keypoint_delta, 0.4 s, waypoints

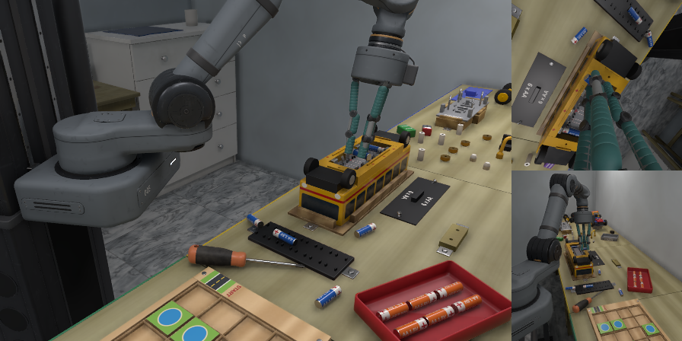R 209 323 788, -19 96 -21, -76 -28 -58, 22. Base. Camera 461, 0 42 91, 100 0 0

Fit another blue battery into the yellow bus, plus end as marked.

R487507532474489474514499494 B500501500
